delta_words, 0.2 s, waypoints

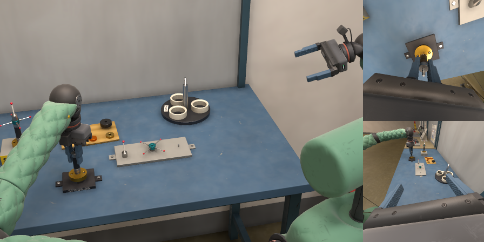R 384 721 1438, -96 28 -9, -16 -26 95, 110. L -335 911 1209, 0 100 0, 95 0 -32, 19. Camera 1863, -1 54 84, 100 1 0

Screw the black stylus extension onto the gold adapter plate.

R right 0 L left 1 down 1 away 1 cw 26 close 19
